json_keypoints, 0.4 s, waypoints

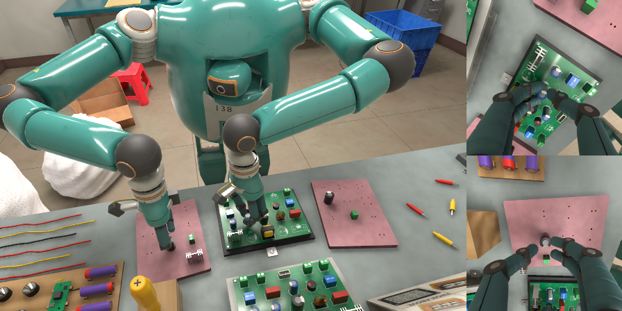R 454 -229 69, -1 -1 -100, -100 -9 1, 18, tips 0 -18 145, 12 18 147, -12 17 147. L 431 -43 56, 4 3 -100, -87 -49 -5, 3, tips 0 11 145, 12 -8 146, -12 -10 146. Base. Camera 808 -127 594, -73 11 -67, 19 98 -4
{"right": {"points": [454.9, -228.0, 189.4, 472.8, -227.7, 69.2, 434.6, -231.3, 69.7], "thumb": [0.0, -18.1, 145.2], "index": [11.5, 17.5, 147.0], "middle": [-11.5, 17.1, 146.7]}, "left": {"points": [425.3, -46.4, 175.4, 420.4, -48.9, 55.0, 440.6, -37.4, 56.2], "thumb": [0.0, 11.3, 144.5], "index": [11.5, -8.4, 145.6], "middle": [-11.5, -9.7, 146.2]}, "base": [0.0, 0.0, 0.000]}

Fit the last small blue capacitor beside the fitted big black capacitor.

{"right": {"points": [454.5, -228.2, 174.7, 475.8, -227.6, 54.5, 430.7, -231.8, 55.0], "thumb": [0.0, -22.1, 145.2], "index": [11.5, 20.5, 147.0], "middle": [-11.5, 21.1, 146.7]}, "left": {"points": [420.0, -48.1, 170.9, 421.2, -48.3, 50.5, 438.7, -38.9, 52.3], "thumb": [0.0, -3.7, 137.4], "index": [11.5, 0.8, 141.6], "middle": [-11.5, 2.6, 140.8]}}
